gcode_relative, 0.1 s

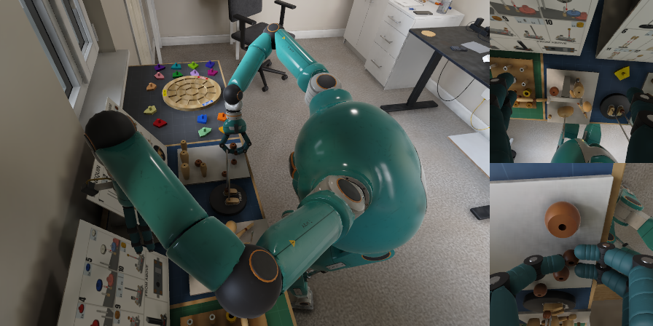R 373 -161 22, -12 34 -93, -94 -33 1, 10, tips 0 -16 129, 12 11 130, -12 11 131. L 499 322 289, 0 0 -100, 36 -93 0, 126, tips 0 75 145, 12 -74 147, -12 -74 147. Base. Camera 258 621 822, 7 -68 -73, -99 -14 4

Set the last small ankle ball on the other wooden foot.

T1 G91 G1 X-0.4 Y5.1 Z19.4 A0.0 B0.0 C-2.0 S5.9
